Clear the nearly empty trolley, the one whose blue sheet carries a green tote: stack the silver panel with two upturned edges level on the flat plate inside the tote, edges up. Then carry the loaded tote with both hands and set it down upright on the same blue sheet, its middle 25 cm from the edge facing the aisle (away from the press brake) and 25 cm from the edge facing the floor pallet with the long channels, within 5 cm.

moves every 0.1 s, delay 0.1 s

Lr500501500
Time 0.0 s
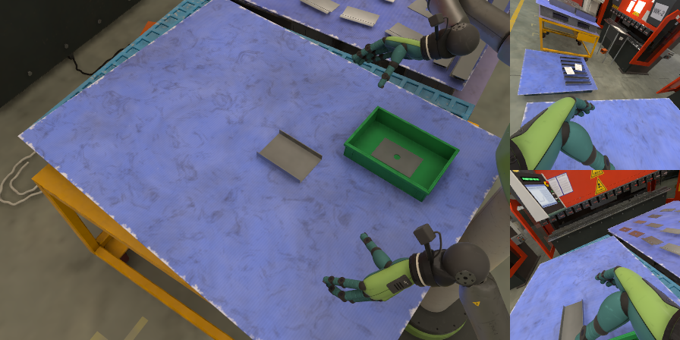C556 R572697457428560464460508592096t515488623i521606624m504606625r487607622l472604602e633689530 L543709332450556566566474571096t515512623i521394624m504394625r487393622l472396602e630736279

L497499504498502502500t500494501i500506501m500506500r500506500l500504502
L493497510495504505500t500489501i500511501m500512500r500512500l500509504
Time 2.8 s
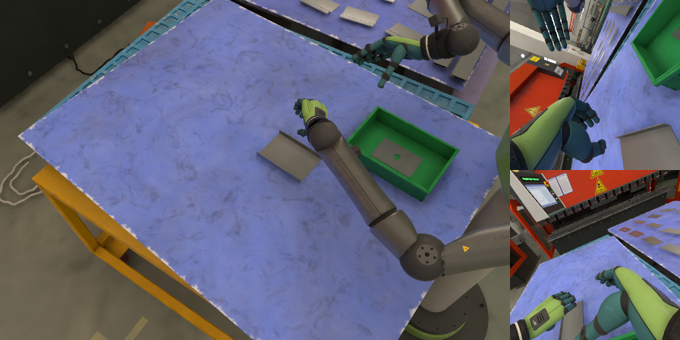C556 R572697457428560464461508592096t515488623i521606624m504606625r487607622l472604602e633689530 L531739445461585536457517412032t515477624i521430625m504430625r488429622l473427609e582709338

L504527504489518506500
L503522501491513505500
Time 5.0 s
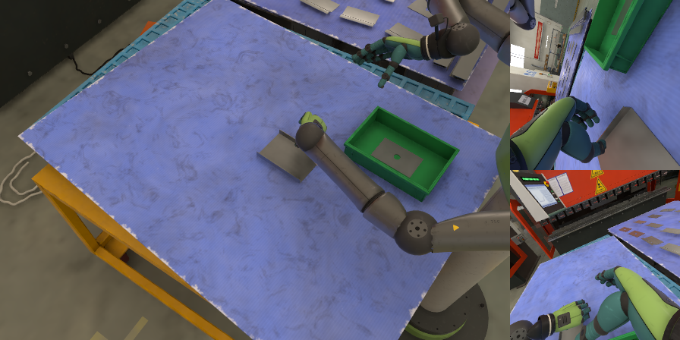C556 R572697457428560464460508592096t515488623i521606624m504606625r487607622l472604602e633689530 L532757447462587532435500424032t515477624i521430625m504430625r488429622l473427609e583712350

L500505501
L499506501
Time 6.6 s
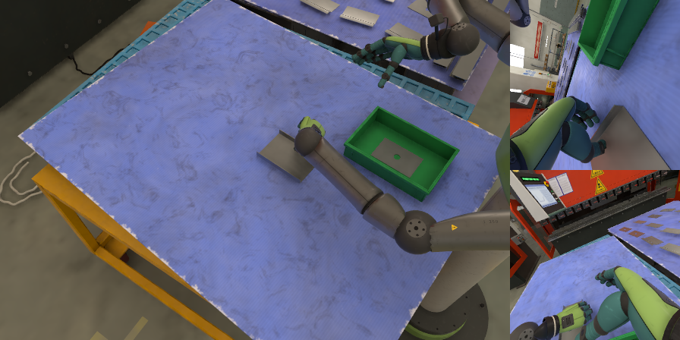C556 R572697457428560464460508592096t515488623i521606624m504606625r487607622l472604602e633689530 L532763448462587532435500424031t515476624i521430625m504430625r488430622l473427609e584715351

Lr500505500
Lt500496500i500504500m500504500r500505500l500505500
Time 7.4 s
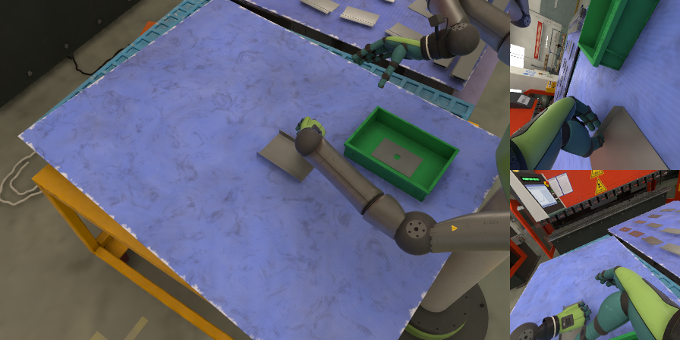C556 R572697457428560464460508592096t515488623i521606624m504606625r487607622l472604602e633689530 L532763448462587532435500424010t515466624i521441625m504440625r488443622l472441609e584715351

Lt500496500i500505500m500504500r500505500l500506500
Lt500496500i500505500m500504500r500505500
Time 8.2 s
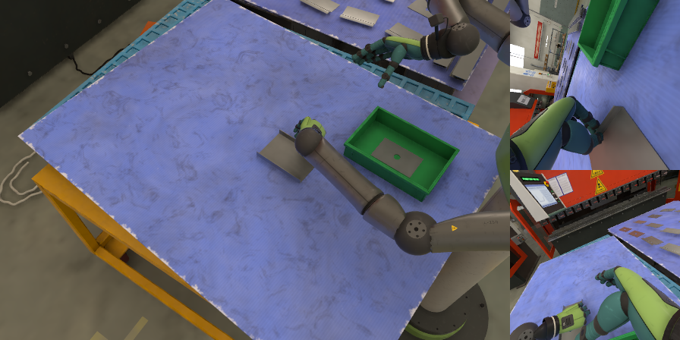C556 R572697457428560464460508592096t515488623i521606624m504606625r487607622l472604602e633689530 L532763448462587532435500424000t515463624i521450625m504446625r487451622l472449610e584715351

Lt503476490i499511494m500504498
Lt503474488i499513493m500504498
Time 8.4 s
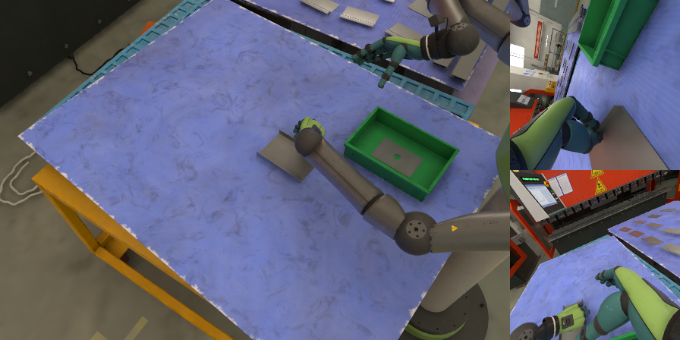C556 R572697457428560464460508592096t515488623i521606624m504606625r487607622l472604602e633689530 L532763448462587532435500424000t515461624i520450625m504448624r488452622l472450609e584715351

Lt503473487i499515492
Lt503472486i497517491m501505497
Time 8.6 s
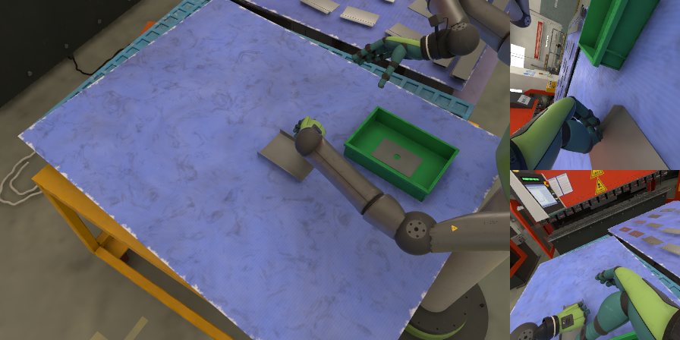C556 R572697457428560464460508592096t515488623i521606624m504606625r487607622l472604602e633689530 L532762448462587533435500424000t517460624i524449625m504448624r488452622l472450609e584715351

Lt502469485i495519491m501507497
Rt500502501i500498501m500498500r500498500l500499501 Lt503468483i495520490m501507496
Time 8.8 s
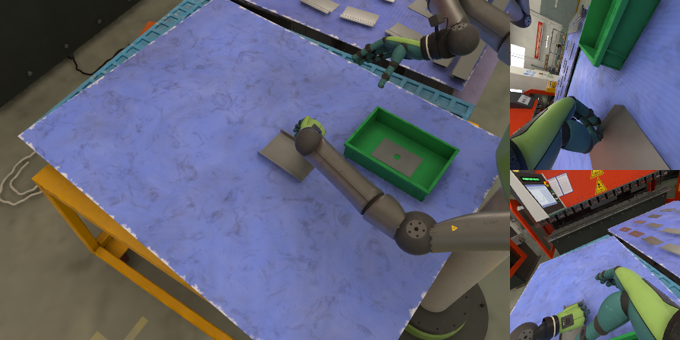C556 R572697457428560464460508592096t515488623i521606624m504606625r487607622l472604602e633689530 L532762448462587533435500424000t516460624i523449625m504448624r488452622l472450609e584715351

R497500505503498500500t500507501i500493501m500492500r500492500l500495503 L500498500
R495501511507496500500t500511501i500489501m500488500r500488500l500492504 L500494500m500508495r501505497
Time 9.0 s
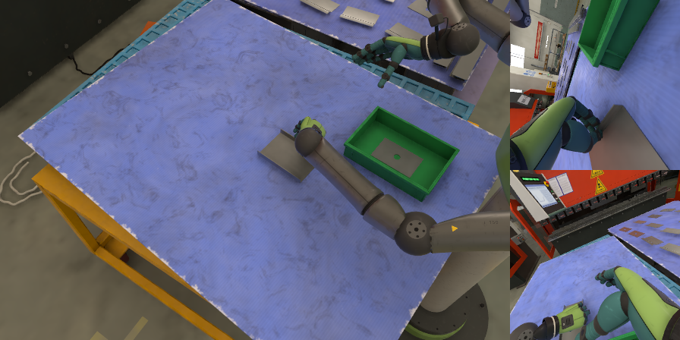C556 R572697457429560464460507591096t515489623i521604625m504605625r487605622l472603603e633689530 L532762448462587532435500424000t516459623i521448626m504447624r487451622l472450609e584715351

R494502518511494501500t500512500i500487500m500488500r500488500l501492504 L500487500
R493502522514492501500t500512500i500489500m500488500r500488500l501492504 L500481500
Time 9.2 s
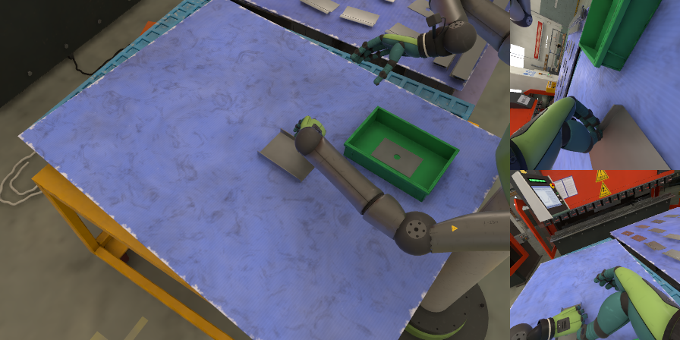C556 R570698461430563466455499589080t515499624i521593626m504595625r488595622l472597606e639689533 L532760447462587532435500424000t516459624i521448626m504448623r488453621l472450609e584714350

R492503524516490500500t500512500i500489500m500488500r500488500l500492503 L501473500
R492503524516490500500t500514500i500488500m500488500r500488500l500491502 L501466501
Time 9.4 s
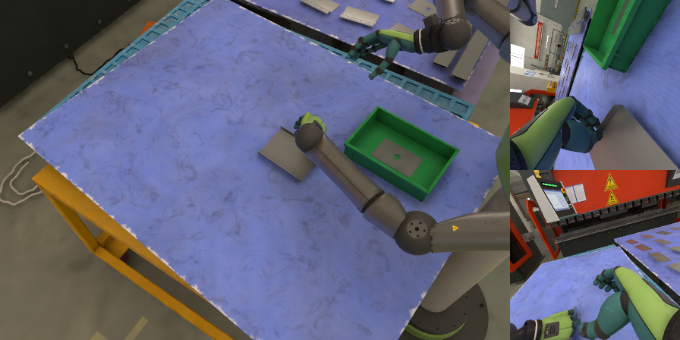C556 R568699467433567469449488585066t515506624i521587626m504587625r488587622l472592608e646690536 L532755448462587532435501424000t516459624i521447626m503449623r488456619l472450609e583712349

R494504522515490500500t500512500i500489500m500488500r500489500l500488501 L503458500i498522489m501505498
R495504522515489500500i500497500m500498500r500495500l500492500 L507453500e494475493
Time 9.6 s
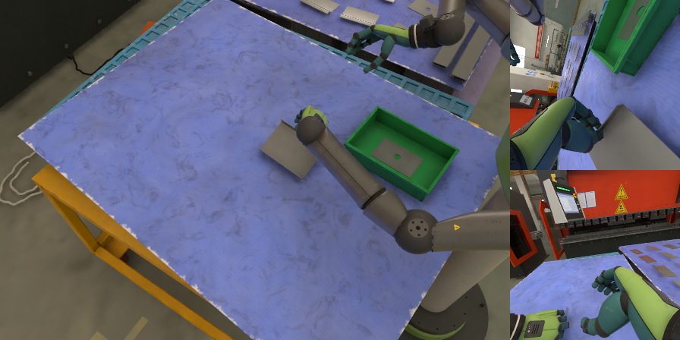C556 R567699471435570471444481581053t515513624i521580626m504581625r488581622l472586609e650690537 L533749448462587533435501424000t517460624i521447626m504450622r488456619l472450609e582710349

R496505521515489500500t500498500i500499500m500499500r500499500l500500499 L516455498499501501500e495475488
R497506520515489500500t500501500i500498500m500498500r500498500l500498500 L526460497t501468483i499523488e496480483
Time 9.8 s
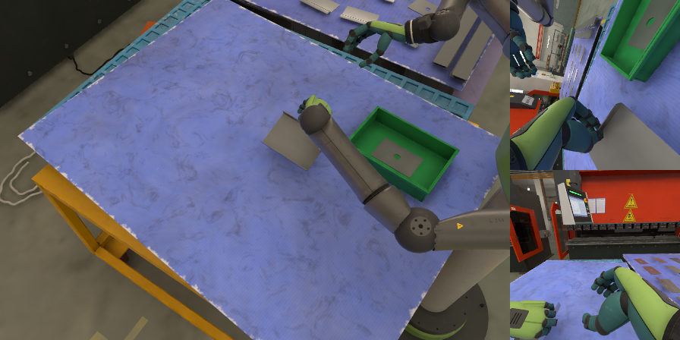C556 R566701477438574474436470570047t515517624i521578626m504579625r488578622l472581609e660689540 L536736447462587533435500424000t517460624i520447626m504450623r488456619l472450609e581703346

R499507519515489499500t501511498i500492499m500495499l500497500 L536471497499501500500e498488479
R500508520515489499500t500501500i500498500m500499500l500497500 L543481496e500493477
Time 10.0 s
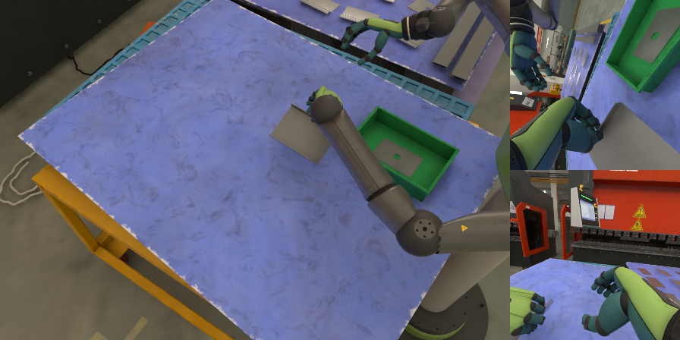C556 R566703481441578478429463561042t515519624i521575625m504576625r488576622l472580609e666689541 L543729447462587533435500424000t517460624i520447626m504450623r488456619l472450609e580700342

R501509519514488499500t500504500i500497500m500498500l500498500 L547491496500501500500e501497478
R502510518514488498500t499496501i500502500m500500501 L549497495500502500500e501498480
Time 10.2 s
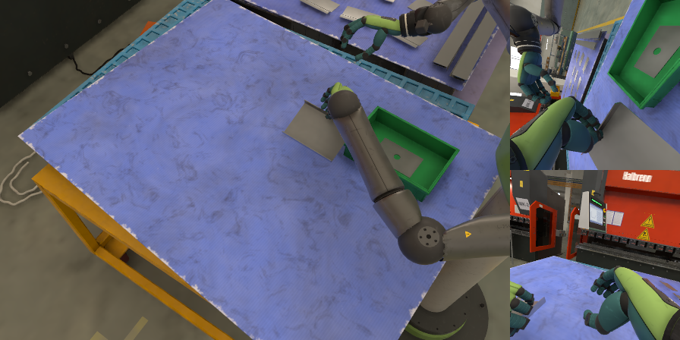C556 R566704484443580481425459553039t515521624i521574625m504576625r488576622l472579609e669689542 L551727446462587533434500425000t517460624i520447626m504450623r488456619l472450609e580699339

R504510517513488498500m500499500 L550501496499502500500e502499483
R505511517513487498500i500502500 L549501496e501498486
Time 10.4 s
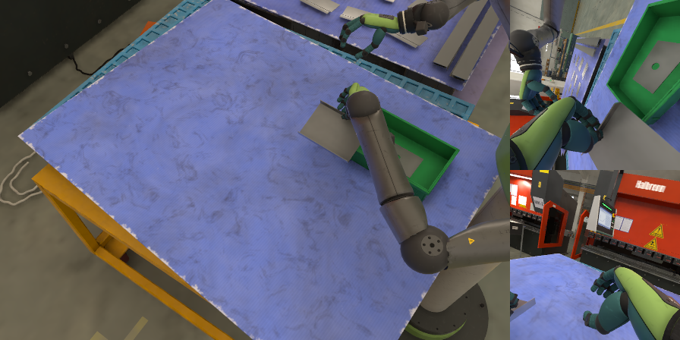C556 R566707488446583484420456541039t515520624i521574625m504575626r488576622l472578609e675689542 L562727445463586534433500426000t517460624i520447626m504450623r488456619l472450609e581699334

R507512518513487497500 L549501496e501497489
R508513517513487497500 L549501496499501500500e501496492
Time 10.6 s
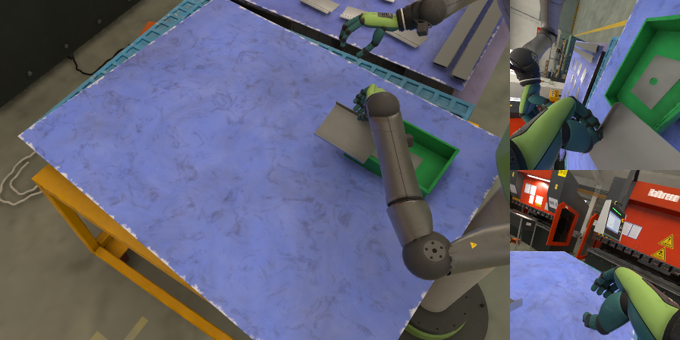C556 R568710493450586488415454525041t515519624i521575625m504575625r488576622l472578609e684688542 L576727444463586534433500426000t517460624i520447626m504450623r488456619l472450609e581699330

R507511514511489498500 L549501496t500469483i499523488e500496495
R507509512508491498500 L548501496499501500500e500496498
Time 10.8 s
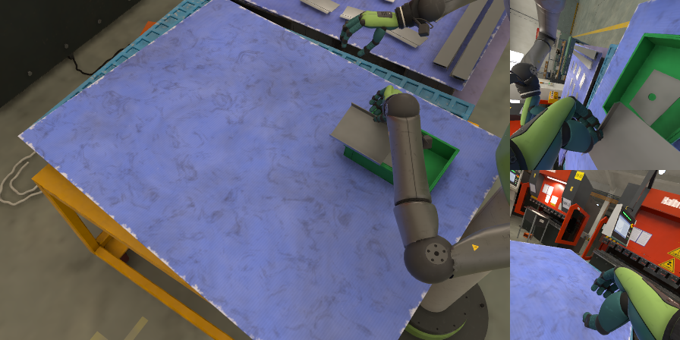C556 R570712496452587490413454515041t515519624i521575625m504575625r488576622l472578609e686687542 L584727444463587534432500426000t517460624i520447626m504450623r488456619l472450609e581698329

R505507508506494498500 L545500496e500496501
R504505505504496499500 L541500496500501501500e499497503
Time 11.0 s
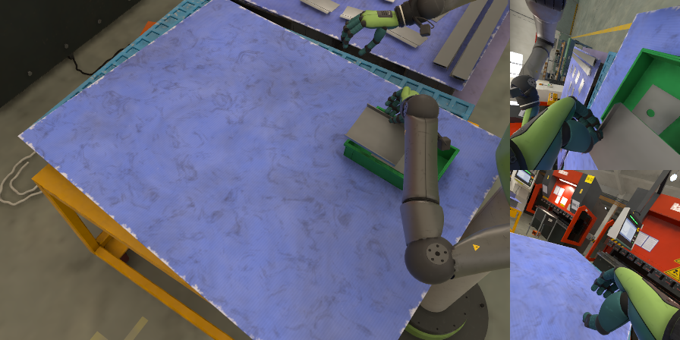C556 R571714498454589493411455506041t515519624i521575625m504575625r488576622l472578609e690687541 L597727443463587534432500427000t516460624i521447626m504450623r488456619l472450609e581697329

L534500497e499497504
L529500498499501500500e499497506
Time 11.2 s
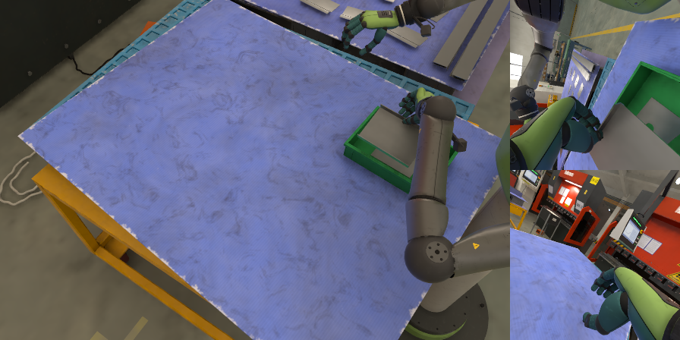C556 R572715499455589493411455504041t515519624i521575625m504575625r488576622l472578609e691686541 L603728442463586535431500427000t516460624i521447626m504450623r488456619l472450609e581697329

L522500498e499498506
R500500500 L517500499e499498505
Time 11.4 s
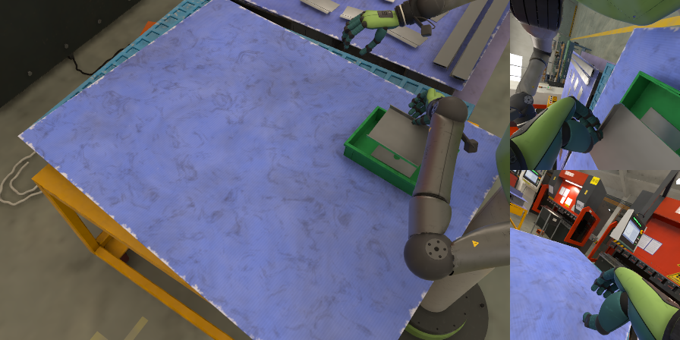C556 R572715499455589493411455504041t515519624i521575625m504575625r488576622l472578609e691686541 L610728441464586535431500428000t516460624i521447626m504450623r488456619l472450609e581697331

L512499499e499498504
L508499499e500498503
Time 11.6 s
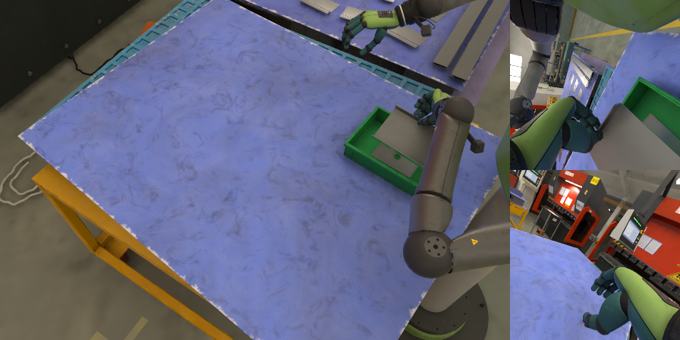C556 R572715499455589493411455504041t515519624i521575625m504575625r488576622l472578609e691686541 L612728441464587535431500428000t516460624i521447626m504450623r488456619l472450609e581697332

Le500498501
L501499500
